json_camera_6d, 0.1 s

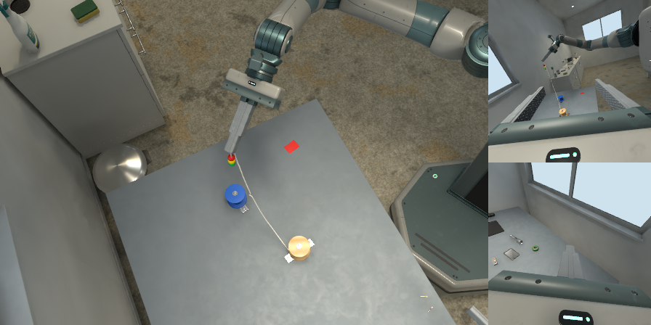R -29 -35 1121, -36 92 17, -87 -40 28, 0. L 511 263 996, -61 -66 45, 79 -52 31, 128. Camera 2305, -11 -41 -91
{"right": {"position": [-0.029, -0.035, 1.121], "rotation": [-0.326, 0.049, -0.944, -0.874, -0.397, 0.281], "gripper": 0.000}, "left": {"position": [0.511, 0.263, 0.996], "rotation": [-0.026, -0.545, -0.838, 0.793, -0.522, 0.314], "gripper": 0.128}}

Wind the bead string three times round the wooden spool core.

{"right": {"position": [0.022, -0.072, 1.141], "rotation": [-0.309, 0.086, -0.947, -0.904, -0.336, 0.264], "gripper": 0.000}, "left": {"position": [0.511, 0.263, 0.996], "rotation": [-0.025, -0.545, -0.838, 0.793, -0.522, 0.315], "gripper": 0.128}}
